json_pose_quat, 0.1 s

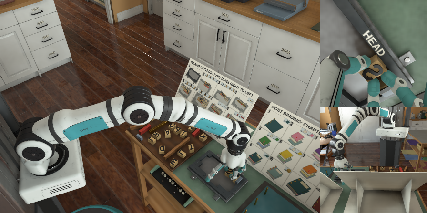R 744 -142 38, 0 0 -100, 36 -93 0, 23, tips 0 -21 147, 105 -34 136, 11 15 147, -11 15 147, -105 -34 135. Base. Camera 288 -684 1057, 21 70 -68, 94 -33 -5
{"arm": {"position": [0.744, -0.142, 0.038], "rotation": [0.001, 0.983, 0.183, 0.000], "gripper": 0.023, "thumb": [0.000, -0.021, 0.147], "index": [0.105, -0.034, 0.136], "middle": [0.011, 0.015, 0.147], "ring": [-0.011, 0.015, 0.147], "little": [-0.105, -0.034, 0.135]}, "base": [0.000, 0.000, 0.000]}

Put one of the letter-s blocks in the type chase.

{"arm": {"gripper": 0.025, "thumb": [0.000, -0.022, 0.147], "index": [0.105, -0.034, 0.135], "middle": [0.012, 0.016, 0.147], "ring": [-0.011, 0.016, 0.147], "little": [-0.106, -0.034, 0.135]}}
